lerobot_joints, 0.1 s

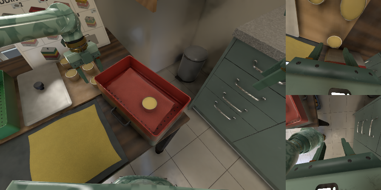R joints 117 77 -86 128 139 -112 44, 414 -307 991, 12 13 -99, 71 -71 -1, 51. L joints 102 42 -100 85 134 -97 115, 539 220 843, -19 -17 -97, 69 -72 -1, 65. Torso joints 228. Base. Head 2 57. Camera 185 3 1248, 55 2 -84, 4 -100 0
{"right_j1.pos": 117.0, "right_j2.pos": 77.0, "right_j3.pos": -86.2, "right_j4.pos": 128.0, "right_j5.pos": 139.1, "right_j6.pos": -112.0, "right_j7.pos": 44.1, "right_grip.pos": 46, "left_j1.pos": 102.2, "left_j2.pos": 41.8, "left_j3.pos": -99.9, "left_j4.pos": 85.3, "left_j5.pos": 134.5, "left_j6.pos": -97.4, "left_j7.pos": 114.8, "left_grip.pos": 59, "t1.pos": 228.2, "forward.pos": 0.0, "left.pos": 0.0, "turn_left.pos": 0.0, "pan.pos": 2.1, "tilt.pos": 56.9}

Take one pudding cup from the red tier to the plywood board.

{"right_j1.pos": 117.0, "right_j2.pos": 77.0, "right_j3.pos": -86.2, "right_j4.pos": 128.0, "right_j5.pos": 139.1, "right_j6.pos": -112.0, "right_j7.pos": 44.0, "right_grip.pos": 46, "left_j1.pos": 105.2, "left_j2.pos": 42.1, "left_j3.pos": -99.8, "left_j4.pos": 85.5, "left_j5.pos": 137.7, "left_j6.pos": -100.4, "left_j7.pos": 116.2, "left_grip.pos": 59, "t1.pos": 228.3, "forward.pos": 0.1, "left.pos": 0.1, "turn_left.pos": 0.0, "pan.pos": 2.1, "tilt.pos": 56.9}
